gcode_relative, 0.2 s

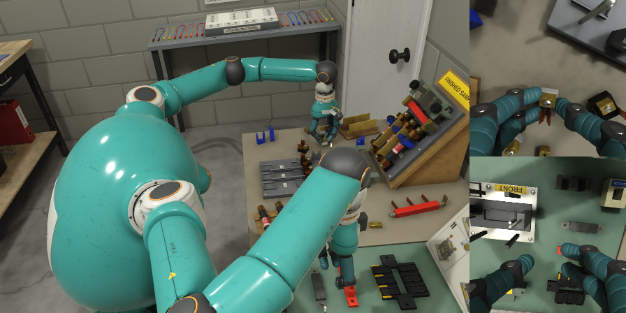R 329 -405 173, -1 0 -100, 13 99 0, 28, tips 0 -23 145, 12 22 147, -12 22 147. L 617 171 33, 0 0 -100, -100 -9 0, 10, tips 0 15 145, 12 -14 147, -12 -12 147. Base. Camera 82 -790 772, 18 79 -59, 95 -30 -11

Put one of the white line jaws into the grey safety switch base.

T2 G91 G1 X-4.5 Y-18.6 Z25.3 A0.2 B-0.6 C11.4 S0.0
